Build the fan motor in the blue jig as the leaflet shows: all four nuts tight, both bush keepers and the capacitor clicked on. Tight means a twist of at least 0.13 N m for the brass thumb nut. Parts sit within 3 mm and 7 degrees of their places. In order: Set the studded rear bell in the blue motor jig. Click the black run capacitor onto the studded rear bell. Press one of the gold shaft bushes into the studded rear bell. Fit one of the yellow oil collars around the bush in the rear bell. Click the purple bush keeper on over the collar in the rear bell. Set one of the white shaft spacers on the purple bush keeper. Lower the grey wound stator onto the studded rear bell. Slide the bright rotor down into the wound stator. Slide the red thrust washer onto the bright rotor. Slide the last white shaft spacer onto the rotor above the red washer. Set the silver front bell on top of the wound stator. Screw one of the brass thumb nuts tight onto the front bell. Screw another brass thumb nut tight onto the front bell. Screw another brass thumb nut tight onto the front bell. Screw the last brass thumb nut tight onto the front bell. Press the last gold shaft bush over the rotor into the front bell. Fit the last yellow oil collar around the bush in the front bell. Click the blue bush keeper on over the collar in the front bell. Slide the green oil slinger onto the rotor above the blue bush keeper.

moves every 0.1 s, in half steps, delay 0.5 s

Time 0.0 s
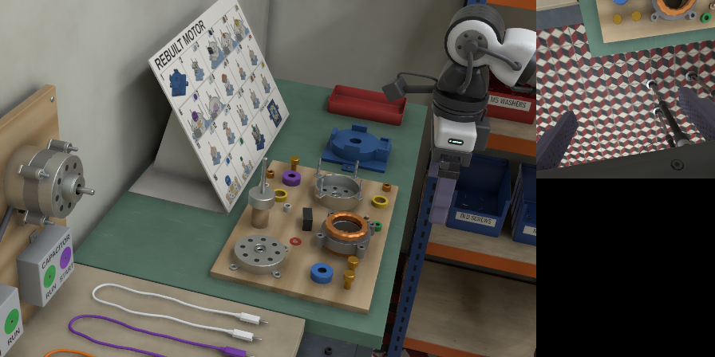C531 R567632461499600499518501598110e650600439

hold
R496504511500496500500
R490508528500488500486
R484514551500474500500
R478520568500460500500
R471526586500444500500
R467530598500430500500
R466532605502420500500e433482515
R468532602502416500500e423502512
R467530598500416502500e419508513
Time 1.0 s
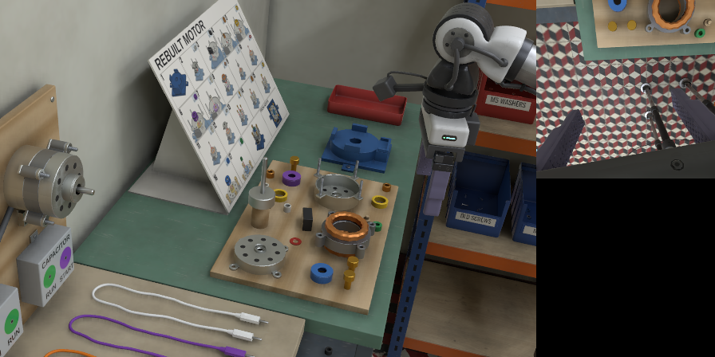C531 R565634468499600499505501600096e648599440

R467532598500418502500e414514518
R467532600500418502500e410518522
R467536598502418500500e407520529
R469534596502424500500e417502538
R471534588500434500500e421510537
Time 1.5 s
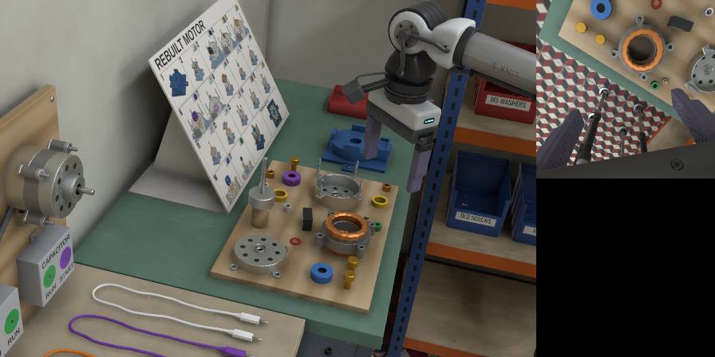C531 R556642493500600500443500582096e632594443

R475532575500448502500e430520533
R479530562502460502500e444520529
R486528541500474502500
R494526523500486500500
R497520509500494500500
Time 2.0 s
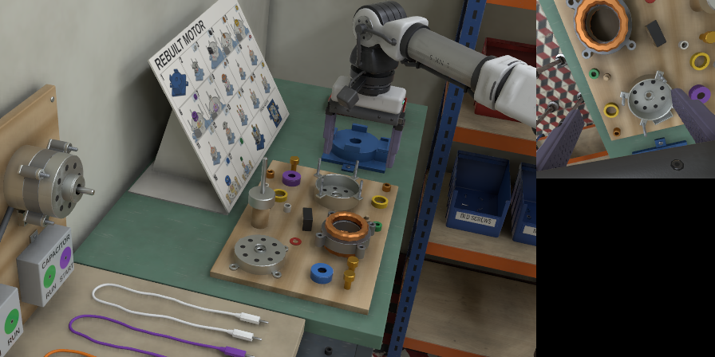C531 R548650519500600500404500527096e610596450

R498510502
hold
hold
R500520498
R500540498
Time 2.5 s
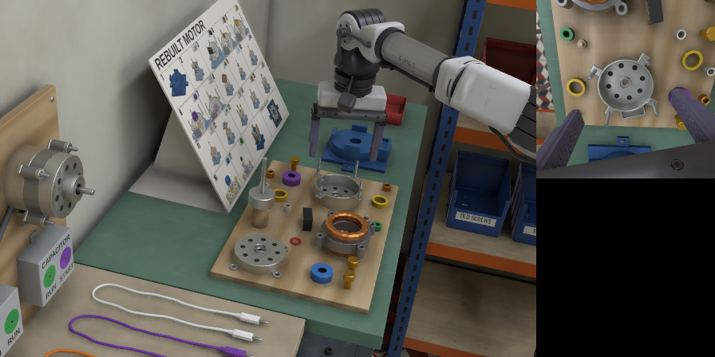C531 R544658530499600500400499500096e597599457

R500554498
R500556498
R502552498
R502542500
R500526500
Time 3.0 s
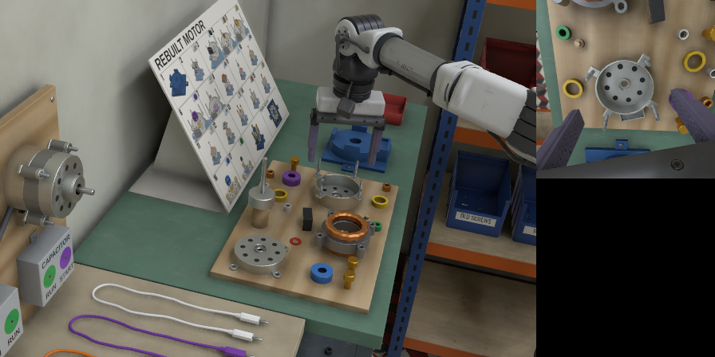C531 R544661530499600500400499500096e596600457

R500514500
hold
hold
hold
R498500500500500500477
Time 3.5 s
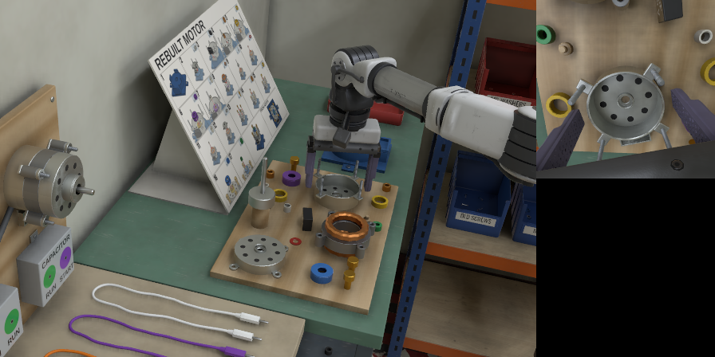C531 R544674530499600500400499500096e595606456

hold
R500502500
hold
hold
hold
hold
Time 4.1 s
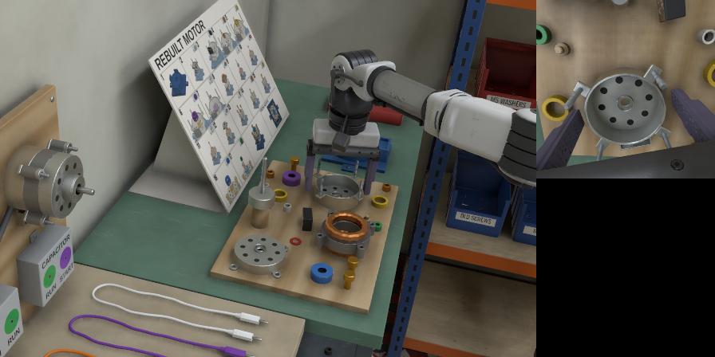C531 R544675530499600500400499500096e595607456

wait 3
R500482500500504500500
R501464504500510500500
R505448519500530500500
R510444539500552500500
R515454558500568500500
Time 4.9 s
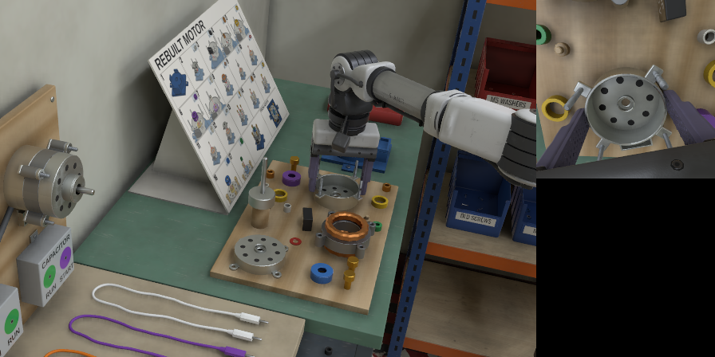C531 R544675530499600500400499500081e595607456

R519470568500574500500
R521486570500578500500
R519494568500578500500
R519498566500578500500
R519500566502578498500
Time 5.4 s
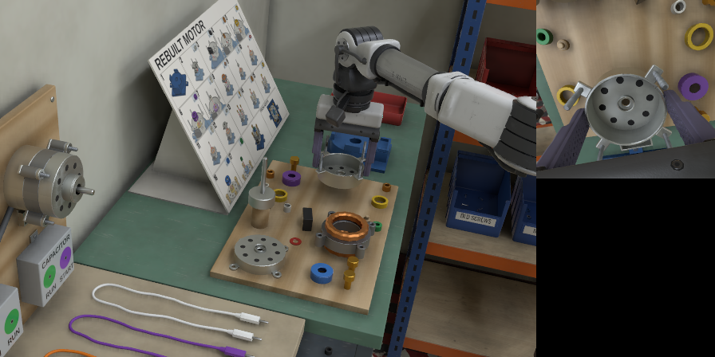C531 R545664535499600500404499526081e593604458

R519500566502578498500
R519500568500576500500
R521500570500576502500
R521500572500572500500
R519500566500560500500
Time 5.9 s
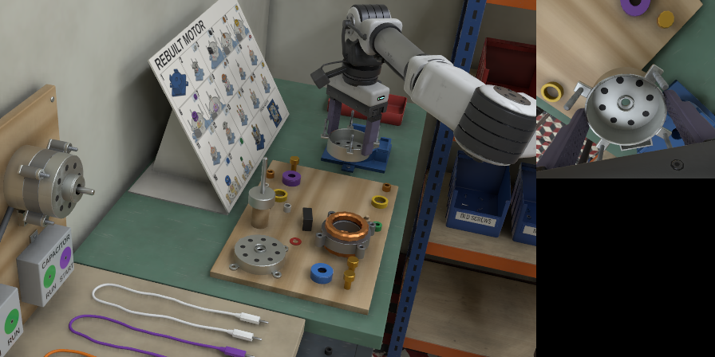C531 R550662553499600500443499582081e583606467

R515502556500548500500
R512508537500532500500
R507512521500518500500
R504508510
hold
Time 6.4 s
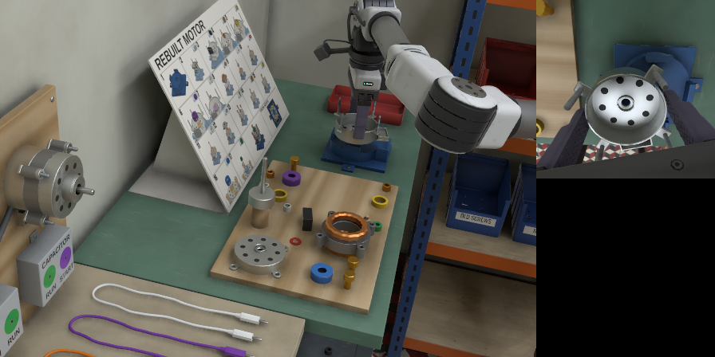C531 R555662571500600500506500600081e573609481

hold
hold
R498506502
R499514504
R498518502
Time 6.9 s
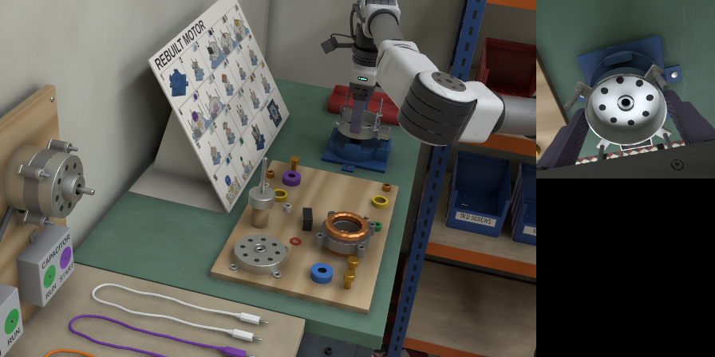C531 R557664578499600500527500596081e568611489

R500518500
R500520500
R500520500
R500514500
R500508500
hold
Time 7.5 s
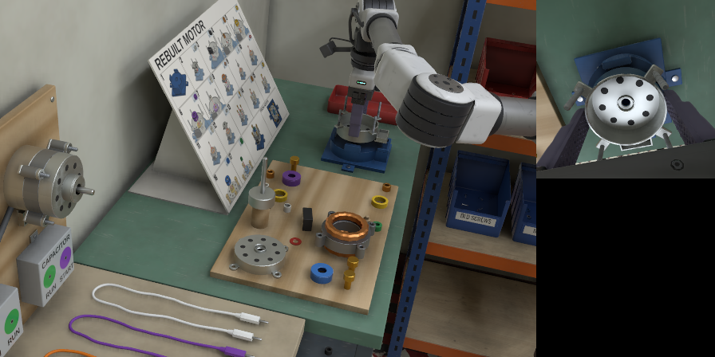C531 R557667579499600500526500596081e568612489

R500502500
hold
hold
R500502500500500500513
hold
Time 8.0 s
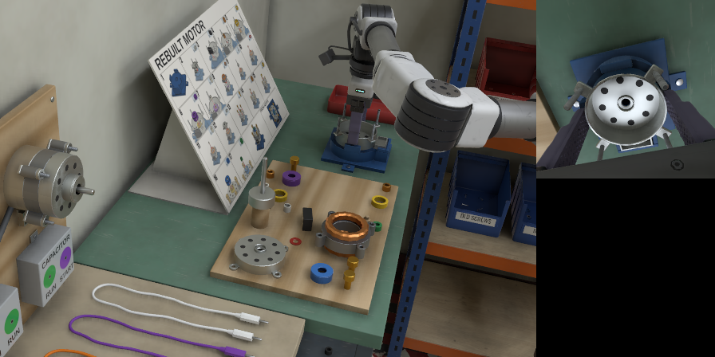C531 R557670579499600500526500596081e567614489

hold
hold
hold
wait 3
R500480500
R497464494
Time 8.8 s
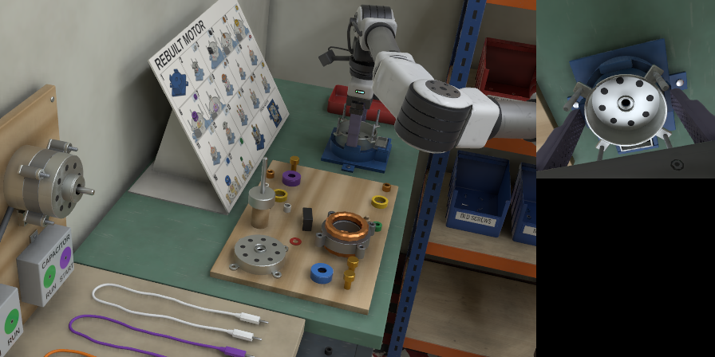C531 R557671579499600500526500596094e567614489

R487464468500498500500
R474480435500494500460
R463492407500490500460
R458496391500488500460
R457500383500488500500
R455500380500486500500
R455500380500486500466
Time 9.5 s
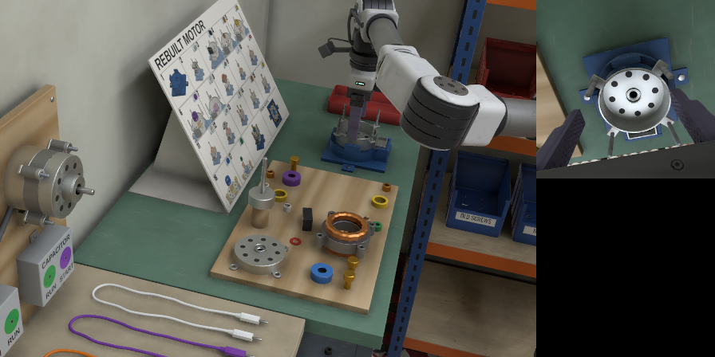C531 R555665574499600500525500597094e569612487

R455500382498486500500
R455500386498486500500
R456502390500486500500
R462502399500488500500
R466504412498492500500
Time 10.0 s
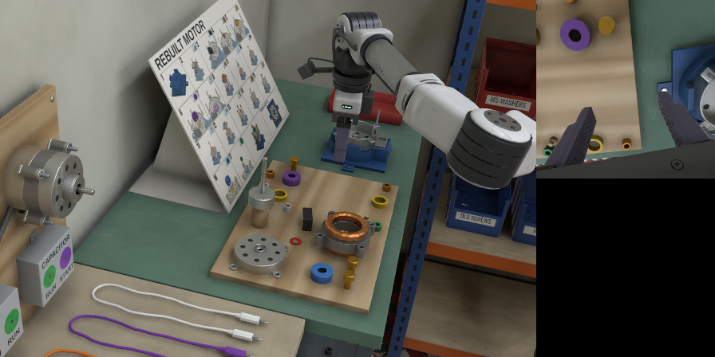C531 R544664545499600501514499599061e582614466

R473508429498494500500
R479516445
R486522466500496500500
R494524485
R499516496
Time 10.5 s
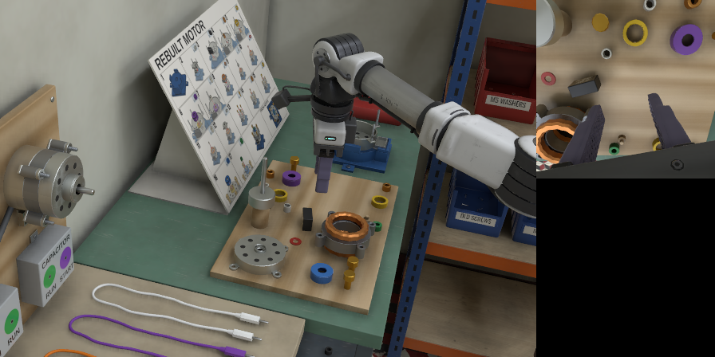C531 R534664517499600501503499600049e595616453

R500508500
hold
hold
R500512502
R500526502
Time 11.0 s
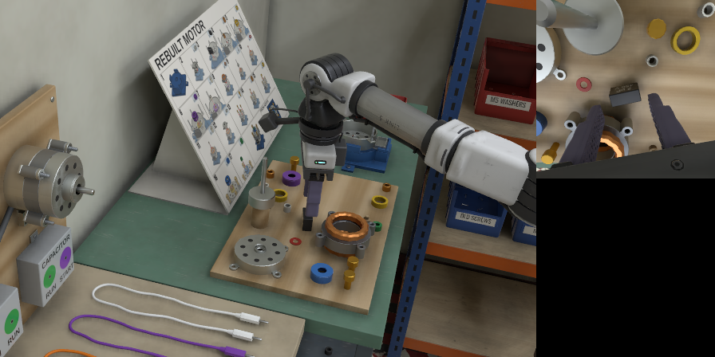C531 R530669507500600500500500600049e599619450

R498530502
R498524500
R500516500
R500510500
R500504500
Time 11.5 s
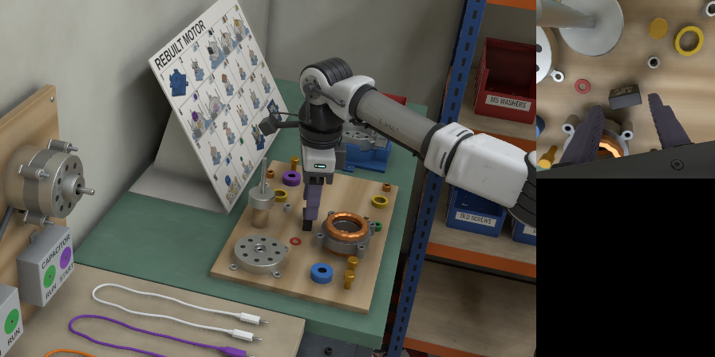C531 R530671507500600500500500600049e599620450

hold
R500500500500500500477
hold
hold
hold
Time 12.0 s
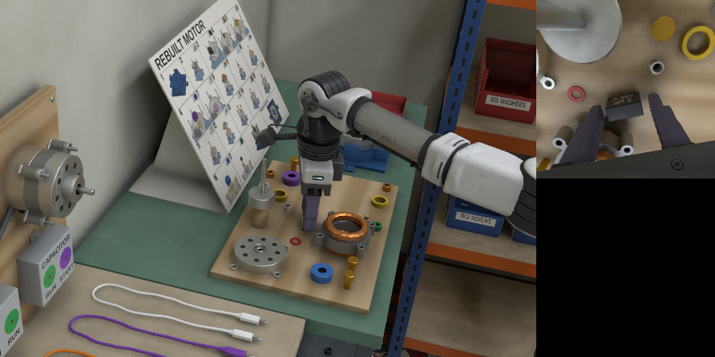C531 R530676507500600500500500600049e599622450

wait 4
R500482500
R500462502
R505438507500502500500
R511424517500504500500
R522414539500508500500
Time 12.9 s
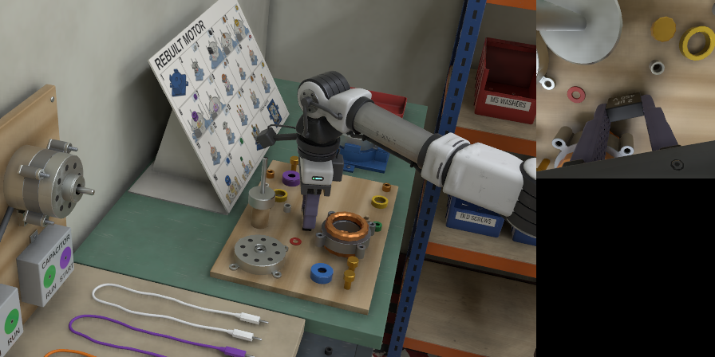C531 R530676507500600500500500600035e599622450

R536416561500510500500
R549430581500510500500
R558450594500510500500
R563468601500510498500
R563482605500512498500
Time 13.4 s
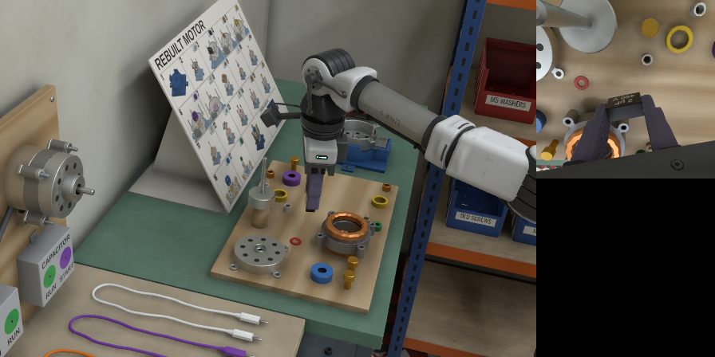C531 R531665509499600500501500600035e599617451

R564492607502512500500
R566498607502512500500
R566500607502512500500
R566502607500510500500
R561510604500510500500
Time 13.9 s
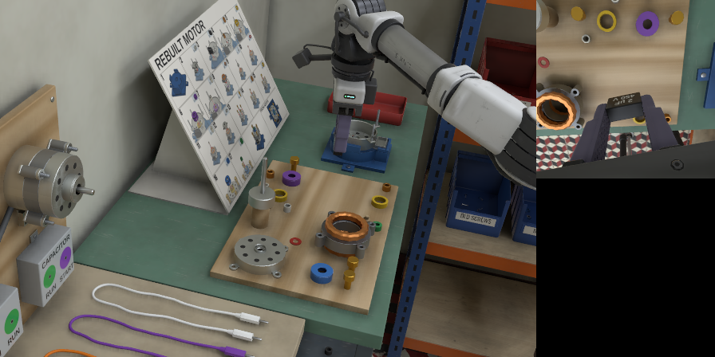C531 R543649530499600500510500600035e594607457

R557520594500508500500
R546540574502506498500
R533556554502506498500
R517562528e481518523
R506558511
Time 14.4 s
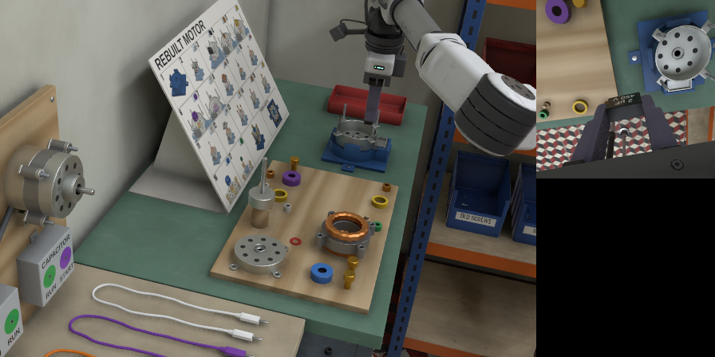C531 R560648557499600500520500598035e582602471

R500544500
R500532500
R500518498
hold
R500500500
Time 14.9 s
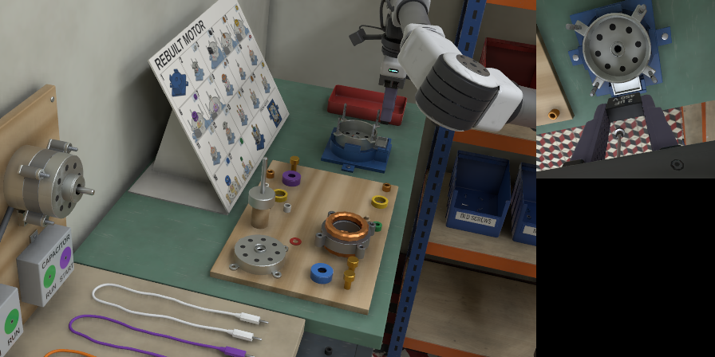C531 R570659575500600500526500597035e572603485

hold
hold
R500506500
R500510500500502502500
R500512500
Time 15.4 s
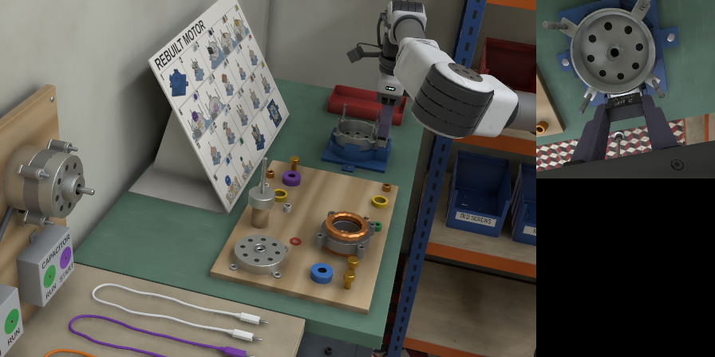C531 R570666575500600501526500597035e571606485

R500512500
R500510500
R500510500
R500510500
R500514500
R500516500
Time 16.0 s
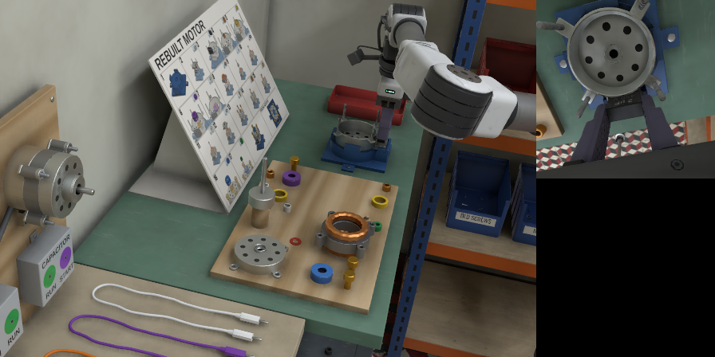C531 R570668575499600501527500596035e571606485

R500520500
R500522500
R500524500
hold
hold
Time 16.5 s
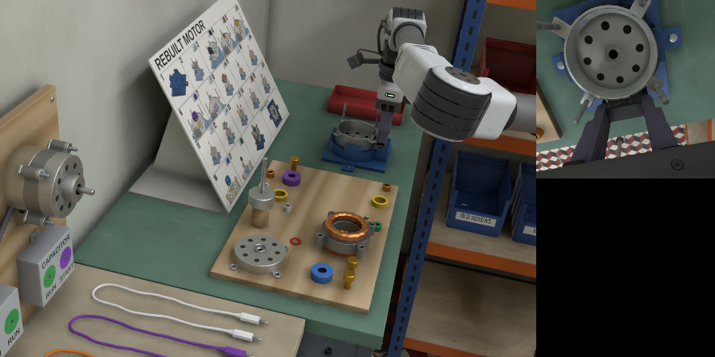C531 R570670575498600501527500596035e571607485

R500512500
R500506500500500498500
R500502500
R500500500500500498510
R500500500500500500506
hold
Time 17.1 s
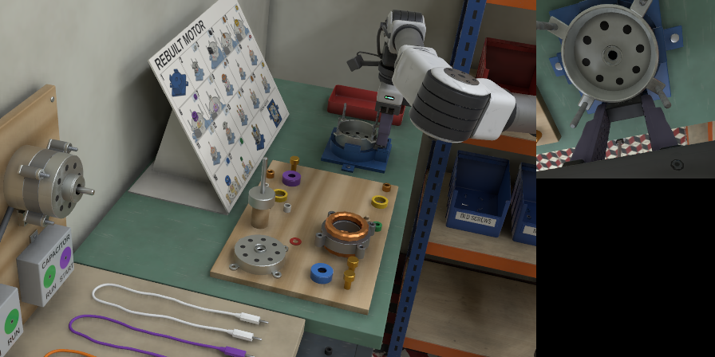C531 R570671575498600501527500596035e571608485

hold
hold
hold
hold
hold
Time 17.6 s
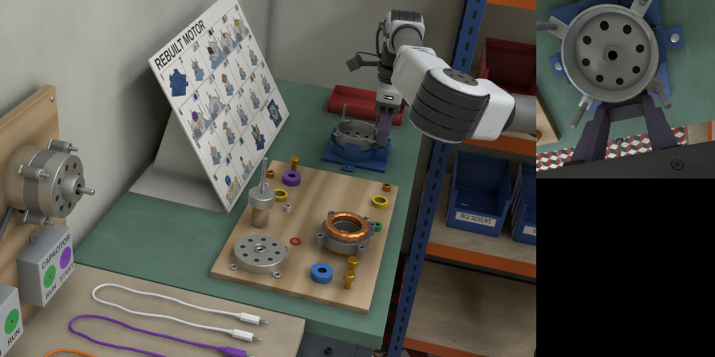C531 R570671575499600501527500596042e571608485

hold
R500482500
R500464498
R502446486
R505442469500500500487
R512456435
R513478405
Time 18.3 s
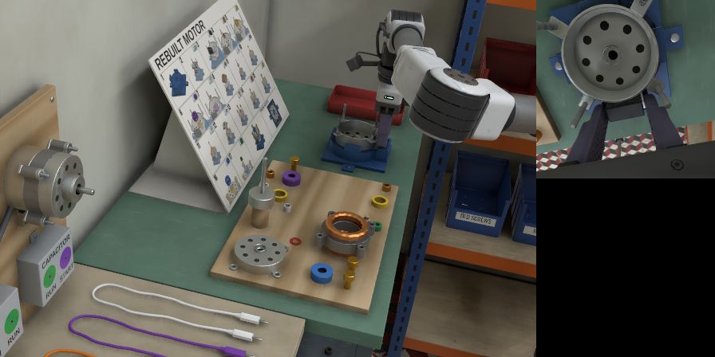C531 R570671575499600501527500596041e571608485

R502496388
R491508392
R482524410
R481538430
R487548454
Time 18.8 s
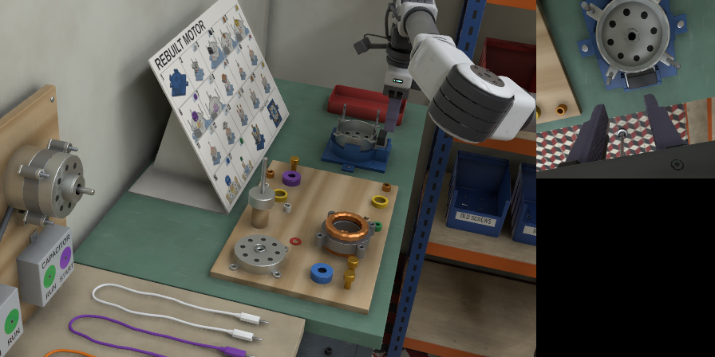C531 R572659566499600501527500596040e576603478

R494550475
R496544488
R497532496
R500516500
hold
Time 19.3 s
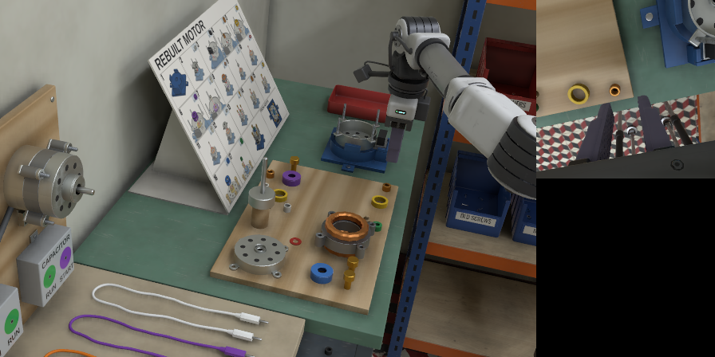C531 R569664542499600501527499596028e593611456

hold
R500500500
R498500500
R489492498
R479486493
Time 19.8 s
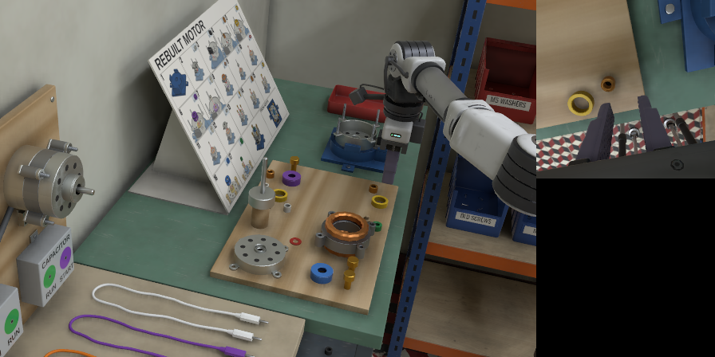C531 R568672540499600500527500596028e595616454

R464486488
R451494484
R449500484
R455504485
R472510490
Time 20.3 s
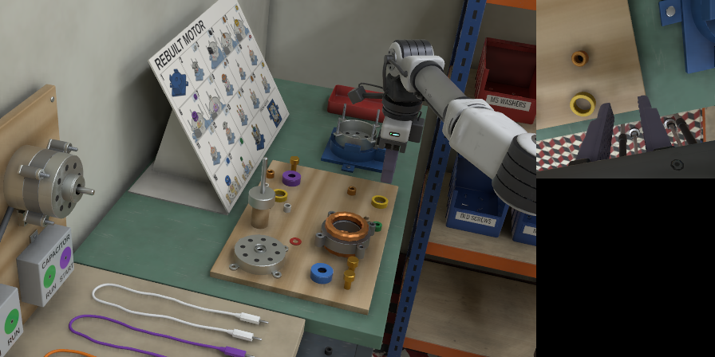C531 R567671540499600500527500596028e595616454

R487516494
R496512499
hold
hold
hold
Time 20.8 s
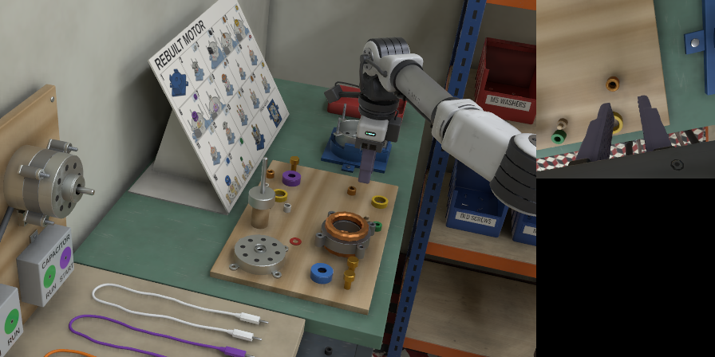C531 R556670536499600500527500596028e594616454

R490490500
R481484497
R481494497
R488512498
R494514499
hold
